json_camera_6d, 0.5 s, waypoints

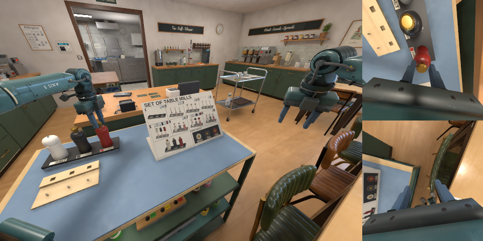R 413 5 445, 10 77 62, 83 29 -48, 62. L -386 13 567, 1 86 51, 6 -51 86, 34. Base. Camera 1310, 0 -86 -51
{"right": {"position": [0.413, 0.005, 0.445], "rotation": [0.553, -0.564, 0.613, 0.827, 0.286, -0.483], "gripper": 0.062}, "left": {"position": [-0.386, 0.013, 0.567], "rotation": [-0.998, -0.021, 0.059, 0.061, -0.514, 0.856], "gripper": 0.034}, "base": [0.000, 0.000, 0.000]}

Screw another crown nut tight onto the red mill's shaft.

{"right": {"position": [0.413, 0.005, 0.445], "rotation": [0.553, -0.564, 0.613, 0.827, 0.286, -0.483], "gripper": 0.062}, "left": {"position": [-0.386, 0.013, 0.567], "rotation": [-0.983, -0.084, 0.161, 0.181, -0.507, 0.843], "gripper": 0.000}, "base": [0.000, 0.000, 0.000]}
